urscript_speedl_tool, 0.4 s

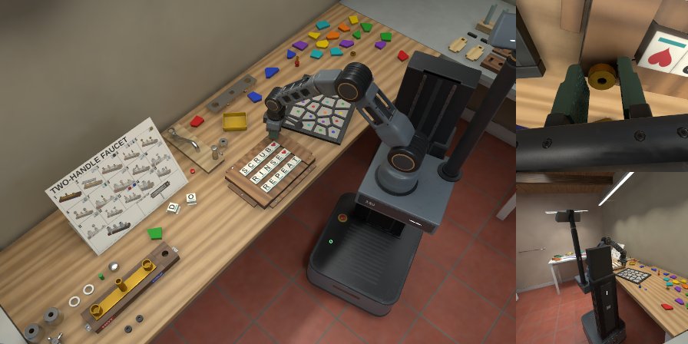R 53 1375 1158, -1 100 0, -28 0 -96, 31. Base. Camera 1419, -1 82 57, 100 1 0

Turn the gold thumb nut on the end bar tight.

speedl(in_tool([0.000, 0.002, 0.000, -0.01, 0.00, -0.82]), a=5)
rq_move(170)
set_base([0.000, 0.000, 0.000])
